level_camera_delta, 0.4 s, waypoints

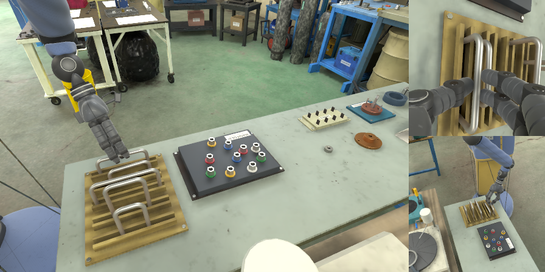R -253 483 520, 41 84 -36, 32 -50 -81, 7, tips 0 -15 177, 15 15 179, -15 13 179. Camera 562, -1 63 78, 100 1 0

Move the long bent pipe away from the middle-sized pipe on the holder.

R500487500500500500493t500523488i500481492m500482492
